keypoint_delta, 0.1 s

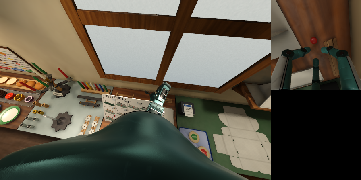R 174 828 359, 0 100 5, 86 -3 51, 36, tips 0 -27 152, 23 13 152, -23 13 152. Base. Camera 887, 0 86 51, 100 0 0

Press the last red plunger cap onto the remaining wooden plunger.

R473505509503501496498500504t500501500i500500500m500500500 B500500500
